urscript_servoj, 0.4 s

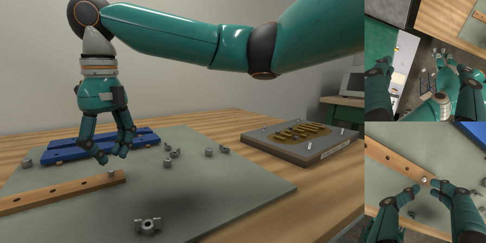R joints 71 51 -49 96 76 -101 129, 494 -196 913, 0 -1 -100, 26 -97 1, 20, tips 0 -19 145, 12 18 147, -12 17 147. L joints 169 87 -118 93 -48 115 -52, 327 330 1317, 0 0 -100, 0 -100 0, 126, tips 0 75 145, 12 -74 147, -12 -74 147. Torso joints 471. Base. Head -46 16. Camera 173 -67 1069, 67 -69 -28, -72 -70 0
servoj([1.2349, 0.8933, -0.8504, 1.6744, 1.3274, -1.7562, 2.2514]) # right
rq_move(215) # right
set_thumb([0.000, -0.019, 0.145]) # right
set_index([0.012, 0.018, 0.147]) # right
set_middle([-0.012, 0.017, 0.147]) # right
servoj([2.9539, 1.5146, -2.0663, 1.6291, -0.8340, 2.0129, -0.9123]) # left
rq_move(0) # left
set_thumb([0.000, 0.075, 0.145]) # left
set_index([0.012, -0.074, 0.147]) # left
set_middle([-0.012, -0.074, 0.147]) # left
set_torso([0.471])
set_base([0.000, 0.000, 0.0000])
set_head([-0.7993, 0.2803])

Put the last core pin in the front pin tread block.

servoj([1.2244, 0.8907, -0.8540, 1.6740, 1.3169, -1.7438, 2.2501]) # right
rq_move(214) # right
set_index([0.012, 0.019, 0.147]) # right
set_base([0.000, 0.000, 0.0001])
